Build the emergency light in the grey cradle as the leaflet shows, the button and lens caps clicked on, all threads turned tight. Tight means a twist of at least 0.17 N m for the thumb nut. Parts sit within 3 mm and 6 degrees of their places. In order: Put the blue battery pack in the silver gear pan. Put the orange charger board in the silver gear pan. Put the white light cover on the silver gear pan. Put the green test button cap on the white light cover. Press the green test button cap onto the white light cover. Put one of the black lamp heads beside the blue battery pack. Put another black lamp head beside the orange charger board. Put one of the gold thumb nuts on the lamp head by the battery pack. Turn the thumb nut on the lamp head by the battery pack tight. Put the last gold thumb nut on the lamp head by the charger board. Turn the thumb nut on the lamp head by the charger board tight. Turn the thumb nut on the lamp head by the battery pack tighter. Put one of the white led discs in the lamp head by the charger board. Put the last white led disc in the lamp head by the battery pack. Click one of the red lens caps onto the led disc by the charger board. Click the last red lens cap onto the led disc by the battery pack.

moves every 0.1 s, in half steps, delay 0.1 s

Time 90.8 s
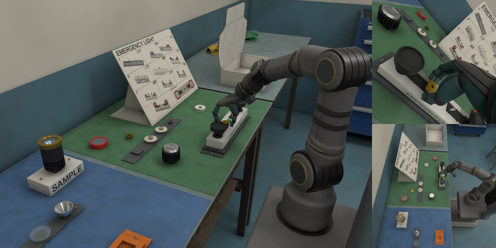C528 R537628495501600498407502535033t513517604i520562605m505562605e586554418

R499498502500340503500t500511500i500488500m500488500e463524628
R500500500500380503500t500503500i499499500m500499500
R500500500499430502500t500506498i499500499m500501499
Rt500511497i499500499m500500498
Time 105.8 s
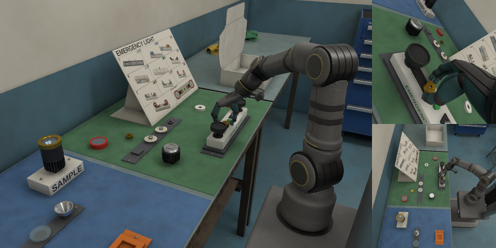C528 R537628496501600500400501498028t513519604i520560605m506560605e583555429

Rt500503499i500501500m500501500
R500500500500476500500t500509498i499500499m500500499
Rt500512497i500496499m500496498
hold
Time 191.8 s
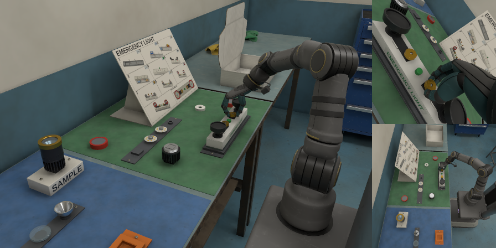C528 R547629514500600500401500517017t512525603i519556604m505554604e591558441

R497498500500540500500
R498498499500550500500
R498498499500554500500m499490496
R497500500500556500500
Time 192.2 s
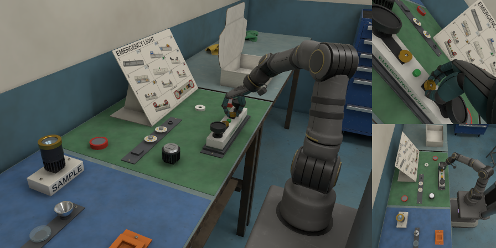C528 R547629514500600500406500535016t510526603i521555604m506554604e589557437

R497500500500556500500t508524491i497489497m499489496
R499498502500556500500
R499498502500546500500
Rt511525490
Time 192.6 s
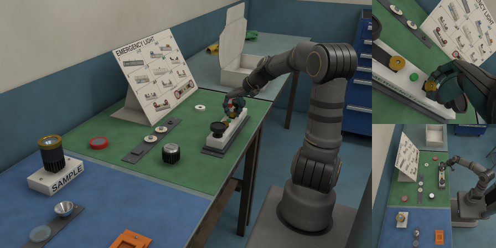C528 R546629514500600500421500561016t507525603i520554605m505554604e585555429

hold
R500500503500506500500
Rt513525490
hold
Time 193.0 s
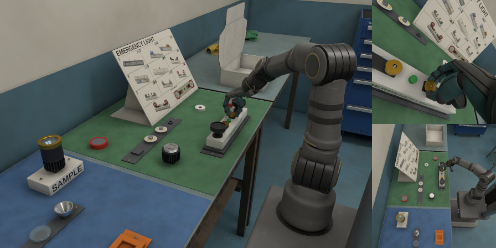C528 R546629514500600500427500568016t507526603i520554605m505555605e583555427

Rt511519493i498492497m499491496
R500498503t503507498i499497499m500497499
Rt499500500i500501500m500501500
Rt499499500m500501500
Rt500499500i500502500m500502500
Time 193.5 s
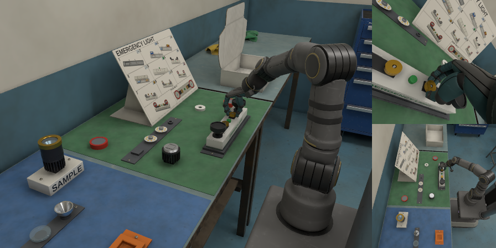C528 R546628514500600500427500568018t507524603i520555605m505555605e583555427

Rt500498500i500502500m500503500
Rt501495500i500505500m500505500
Rt503495500m500503500
Rt504496500i500502500
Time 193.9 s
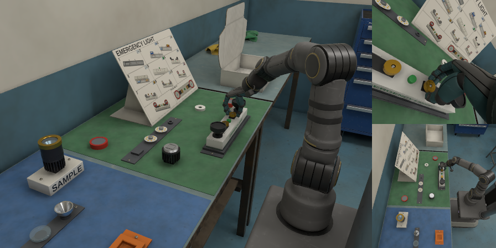C528 R546628514500600500427500569026t507520604i520559605m505559605e583555427

R498496499t504496500i500504500m500504500
R498490499t503497501
R497482495500494500500
R491480485500484500500
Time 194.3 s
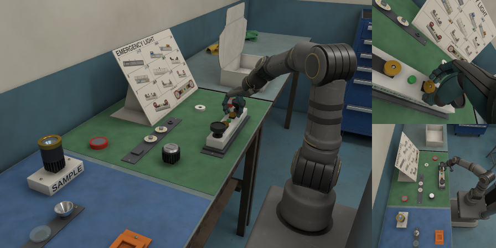C528 R546628514500600500427500569035t512516604i520563605m505563605e583555426

R482482471500466500500
R471486449500444500500
R462492435500428500500
R460498425500420500500
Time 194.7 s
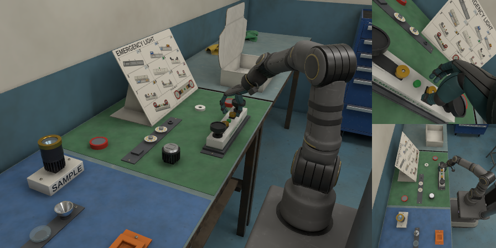C528 R544625509500600500415500553036t512515605i520564605m505564605e582554425

R463506430500424500500t501504499
R469514442500438500500t501511498i499496499m500496499
R478518463500456500500t500501500i500499500m500499500
R488520480t501508499i499496500m500497500
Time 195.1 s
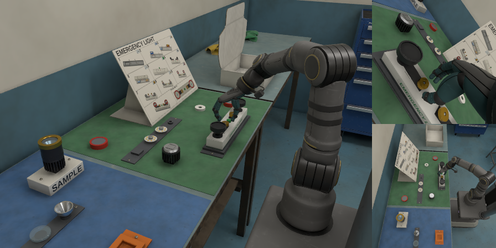C528 R538626498500600501401500516028t513521604i520562605m505562604e582554424

R495516491t500496501i500500501m500500501
Rt500505499i500498500m500498500
Rt500497500i501500500m500500501
R499502502t500497500
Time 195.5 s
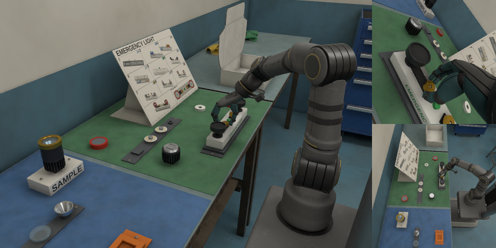C528 R537628496500600501400500509027t513521604i520560605m505561605e582555426

Rt500496501
hold
Rt500499500i499500500
R502500501t500501500
Rt500504500i500498501m500496500
Rt500509500i500492500m500491499
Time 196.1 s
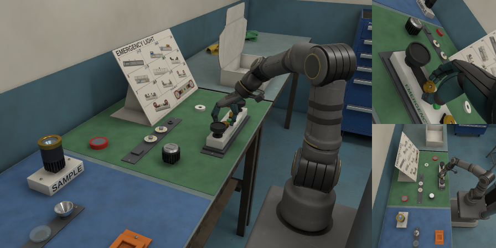C528 R537628496500600501400500509031t513518604i520560605m505561606e582555426

Rt500503500i500497500m500498499
Rt501512497i499494498m500494498
R499502502t502521493i499492497m500492496
Rm500491497
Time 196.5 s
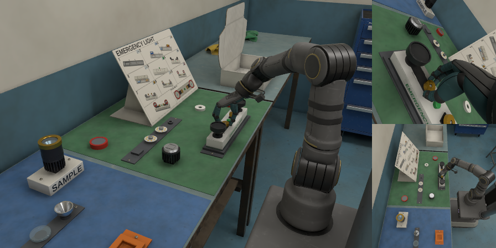C528 R538628496500600501400500509019t513523604i520555605m505555604e582555426

R499500502t502521492i499491497
R499500502500508500500t502523491i498490497m500492497
R499500502500518500500t503525490i498489497m499491496
R497500500500526500500m499490496
R498500503500530500500
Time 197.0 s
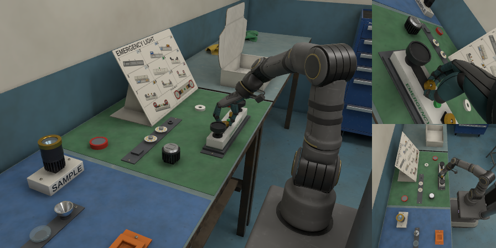C528 R538629496500600500401500513017t512525604i520555605m505554604e582554425

R498500503500530500500
R498500503500530500500e481502470
R498500503500530500500
R497500500500530500500
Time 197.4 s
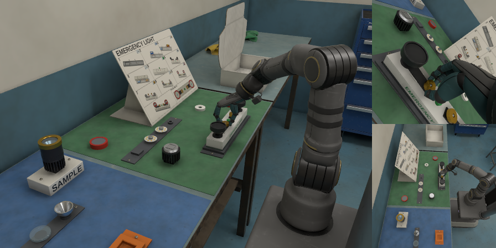C528 R538629496500600501404500528016t511525604i520555605m504553604e580554421

R497500500500530500500
R497500500500530500500
R499500502500532500500t508524490i498489496
R498500503500532500500
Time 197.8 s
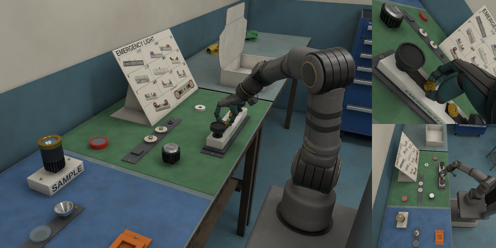C528 R538629496500600500410500543015t509525604i520554605m504552604e577555416

R498500503500532500500
R496500502500530500500
R497498500500530500500t511524490
R497500500500530500500
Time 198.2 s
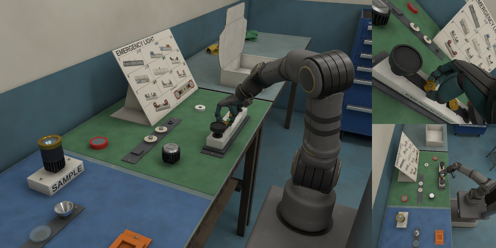C528 R538629496500600500418500557015t507526603i520554605m504552604e575556412

R499500502500532500500
R499500502500530500500e474510475
R499500502500522500500t514524490i498489496
R497500500500514500500
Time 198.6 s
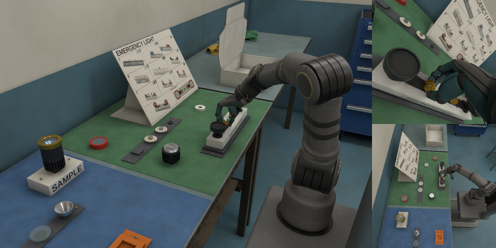C528 R538629496500600500428500569015t507526603i520554604m504552604e572557408

hold
hold
Rt513524490i497487495m500496498
hold
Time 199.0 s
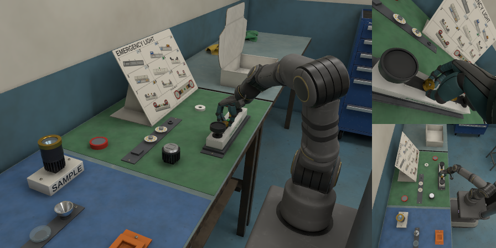C528 R538629497500600500432500574013t509527603i520555605m504549603e570557406

R493498499t507512496i498493498m500498499
Rt499500500i501500500m500499500
R493496499t500499500i501501500m500501500
Rt501499500i501502500m500502500
Rt502499500i500503500m500502500
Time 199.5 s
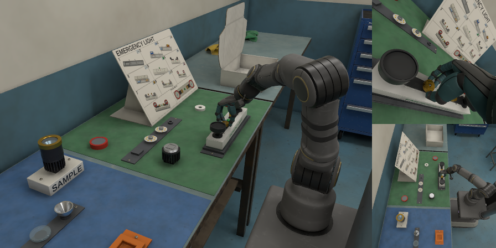C528 R538629497500600500432500574017t507524604i521556605m504550603e570557406

Rt502499500i500503500m500503500
Rt504495500i500504500m500507501
Rt505494501i500502501m501509502
R500500500500494500500t506495501
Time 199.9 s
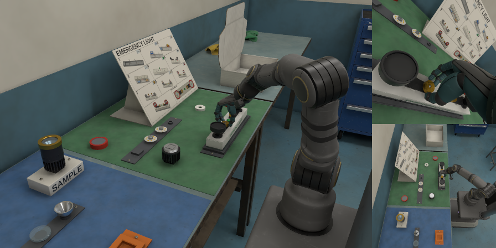C528 R537628496500600500432500574025t509520604i521559605m504555604e570557406

R498500499500464500500t503498500i499500500m501503501
R498502496500428500500t501500500i499500500
R498502499500398500500
R500502500500390500500t500503500i500498500m500498500
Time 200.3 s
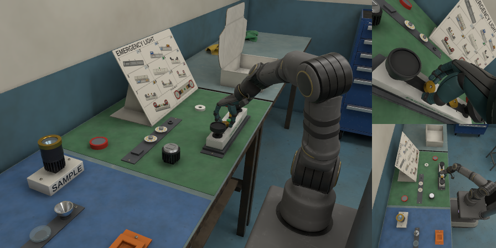C528 R537628496500600500418500557030t513517604i520560605m505560605e573556409

R500502503500416500500t500508500i500492500m500492500
Rt500504500i500498500m500499500
Rt500511498i499495499m500495499
Rt501519494i499492497m500493497
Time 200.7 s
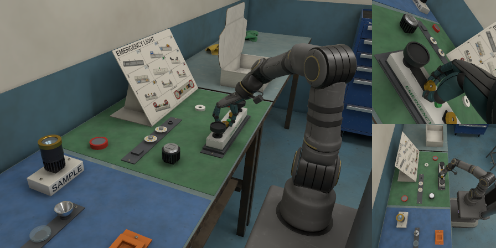C528 R537629496500600501401500517022t513522604i520556605m505556605e581554423

Rt502526490i498488496m499488495
hold
R497500500500508500500t502525490i498487496m499489496
R497498500500516500500t502525490
R497498500500524500500
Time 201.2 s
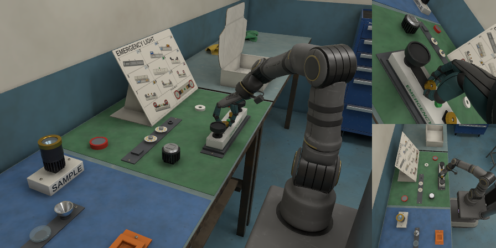C528 R538629496500600501401500517017t513525604i519555605m504553604e581555423

R497500500500528500500
R499500502500528500500
R498500503500528500500
R498500503500528500500e481502472
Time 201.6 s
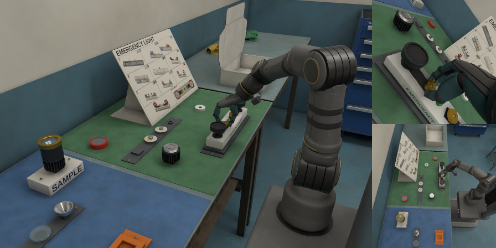C528 R537629496500600501404500529017t511524604i519553605m504553605e580554420

R498500503500528500500t506526489
R499500504500530500500
R500500503500530500500
R500500503500530500500t509526489m500489495
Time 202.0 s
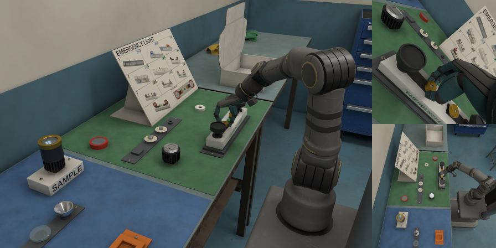C528 R537629496500600500410500543016t509524604i520553605m504554605e577555415

R500500503500528500500
R499500502500528500500
R497498500500528500500
R497500500500528500500t511525490
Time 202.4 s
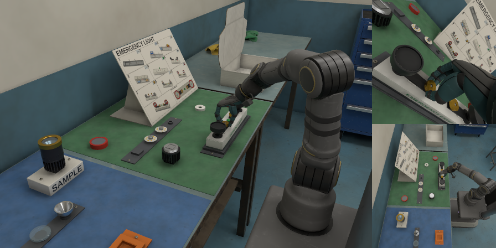C528 R537629496500600500417500556016t509525603i520554605m505553604e575556411

R497500500500528500500
R499500502500520500500
hold
Rt513526489i498487495
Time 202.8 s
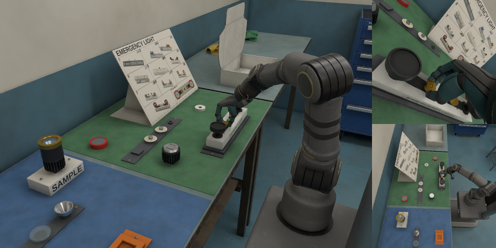C528 R537629496500600501426500567016t508525603i520553605m505553604e573556408

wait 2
R497498500t508514496i498494498m500495498
R497496500t499500500i499500500m500500501
Rt500499500i500501500m500501500
Rt501499500i500502500m500501500
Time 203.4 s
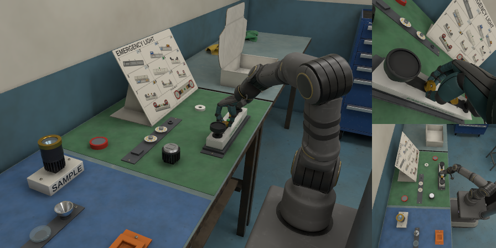C528 R537629496500600500427500568017t507524604i520554605m505554605e573557407

Rt502499500i500502500m500502499
Rt502498500i500503500m500503500
Rt503495500i500505500m500505500
Rt505495500i500504500
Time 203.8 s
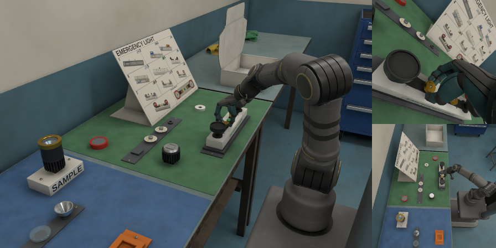C528 R537628496500600500427500568025t508520604i520558605m505557605e572557407

Rt504497500m501503500
R500500500500482500500
R502502501500452500500t501501501
R500502503500420500500
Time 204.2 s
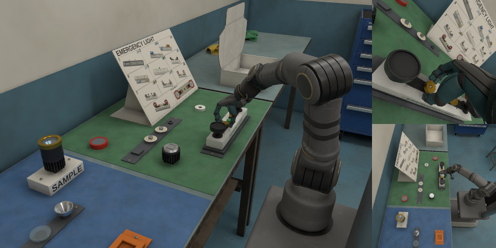C528 R537628496500600501425500566030t512517604i520560605m505560605e573557407

R500502503498402499500
R500502503500412500500t501505500i500496500m500495500
R500502503500442500500t501506500i500490501m500490501
hold
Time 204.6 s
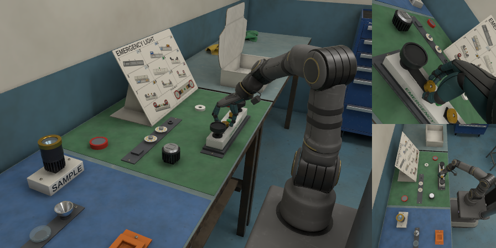C528 R537629496500600500402500520023t513521605i520557605m506556605e581554422

R500500500t500505500i500495500m500495500
R500500500t500506498i499497498m500498498
Rt501517495i498493497m499493496
Rt502526490i498487495m499488494
Rt503527489i498486495m499487494
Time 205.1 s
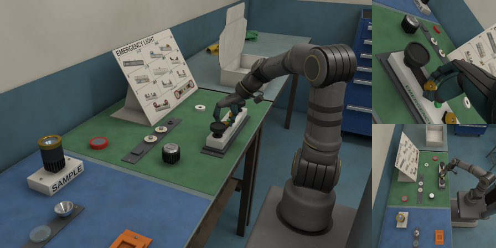C528 R537629496500600500401500516018t513523604i520554605m505553605e582554424

R499500502500508500500t503527489i498485495m500487494
R500500500500524500500
R500500500500540500500e477500459
R500500500500550500500
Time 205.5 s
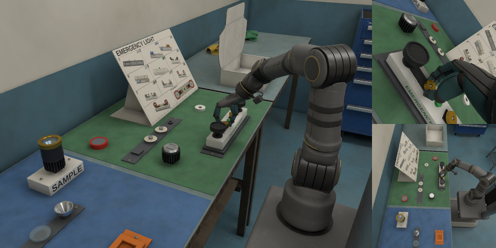C528 R537629496500600500403500523016t513524604i521553605m506553605e581554423

R500500500500554500500
R499500502500554500500
R499500502500554500500
R500498503500554500500t509527489m498485493
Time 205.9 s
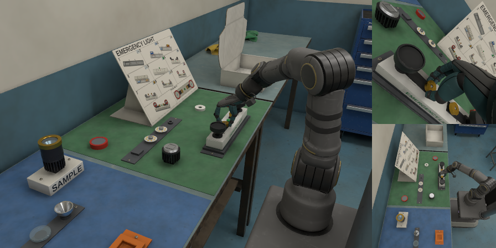C528 R537629496500600500413500549016t508525604i521552605m507554605e577555415

R500498503500546500500e469512458
hold
Rt514527489m498484493
hold
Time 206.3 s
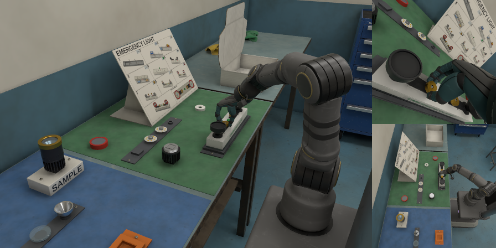C528 R537629496500600500426500567015t505525603i521551605m507554605e573556408

Rt516527489
hold
Rt513521493i497491497m498488495
Rt504508499i499497499m499496499
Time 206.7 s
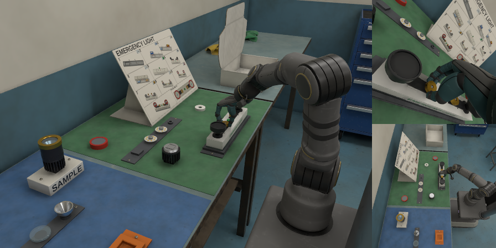C528 R537629496500600500427500568015t506525604i521551605m507554605e572557407

Rt499500500i500501500m500501500
R502498501t499499500m501501500
Rt500499500i500501500m501502500
R500498500t501498500i500502500m500502500
Rt502494499i500506499m500505499
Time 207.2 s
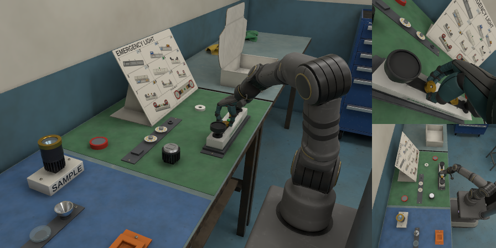C528 R537628496500600500427500568020t505523604i522554606m507557606e572557407

Rt505495500i499508499m499505499
Rt505496501i499506500m499503500
Rt505499501
R499500502500484500500i499500500
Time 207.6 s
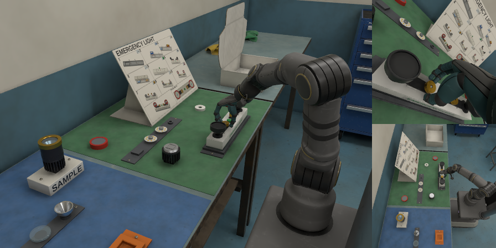C528 R537628496500600500427500568031t509517604i521561605m506561605e572557407

R500500503500452500500t502501500
R502502504500420500500
R502502504500400500500t501500500m500499500
R500502503500412500500t501506500i500496501m500494500
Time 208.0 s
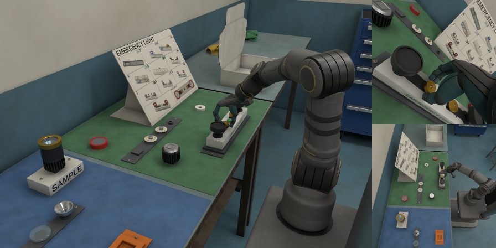C528 R538628496500600500409500541030t512518604i520561605m506561606e578555416

R500502503500442500500t501511500i500490501m500489500
Rt501504499i500499500m500498499
Rt501512497i499495498m499495498
Rt502521492i499492496m499491495
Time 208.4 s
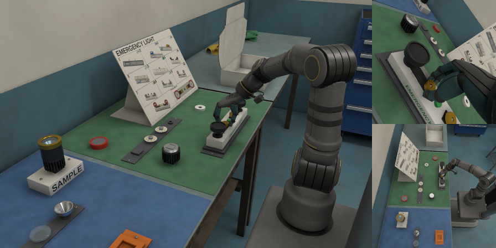C528 R538629496500600501401500517021t513523605i520556606m506556605e581554424

Rt502526490i498488496m499488495
R497498500500508500500
R497498500500524500500t502526489i498488496m500489495
R497498500500540500500
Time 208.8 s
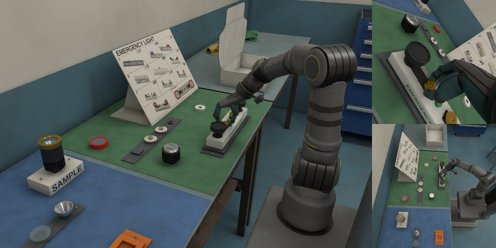C528 R538629496500600500402500518017t513525604i519555605m505554604e582554424

R497498500500550500500
R496498502500554500500e468504447
R498498503500556500500
R498498503500556500500
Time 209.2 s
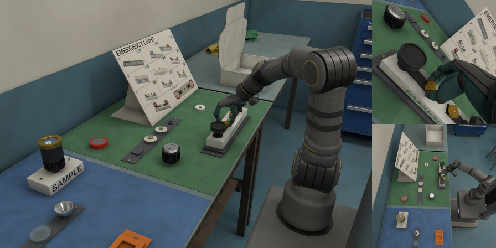C528 R538629496500600500409500542017t509525604i520554604m506554604e579555417

R499498504500556500500
R499498504500548500500
Rt511526490i498491497m499487495
hold
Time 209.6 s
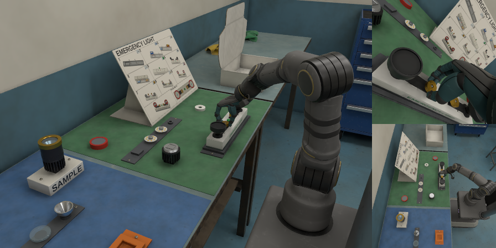C528 R537629496500600500424500565016t506526603i520553604m506555604e574556410

hold
Rt513526489i499490497
R499500502500502500500
hold
Rt510520493i498492498m499492497
R497498500t503507498i499497499m499497499
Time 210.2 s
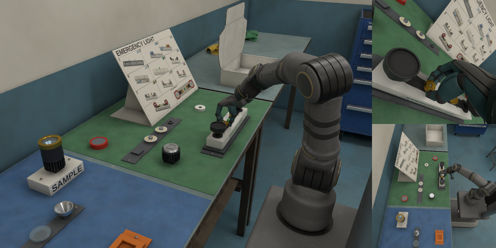C528 R538629496500600500427500568016t508525604i521554605m506553604e573556408

Rt499499500i499500500m500501500
Rt500499500i500501500m500502500
R498498499t500499500i500502500m501502500
Rt501499500i500503500m501502500
Rt502494500i500506500m500505500
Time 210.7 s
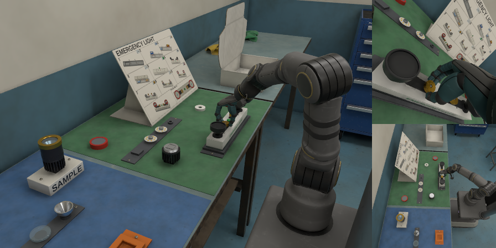C528 R538628496500600500427500568020t506523604i521555605m506556605e573556408

Rt505494500i500505500m499506500
Ri500502500
R500500503500482500500t504499500i499501500m499501500
R500500503500452500500t502501501
